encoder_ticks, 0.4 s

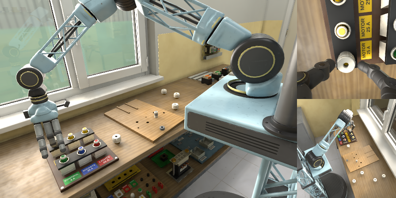R joints -13 59 35 84 -39 50 -99, 691 438 93, 0 0 -100, -94 34 0, 47, tips 0 -36 176, 30 124 157, 0 35 178, -30 125 157. Torso joints 552. Camera -50 644 544, 60 -69 -41, -77 -64 -5
1900,2714,2444,3009,1601,2613,920,47,0,-36,176,30,124,157,0,35,178,-30,125,157,552

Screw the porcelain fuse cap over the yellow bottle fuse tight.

1940,2743,2516,3004,1527,2651,587,47,0,-36,176,30,124,157,0,34,178,-30,125,157,552
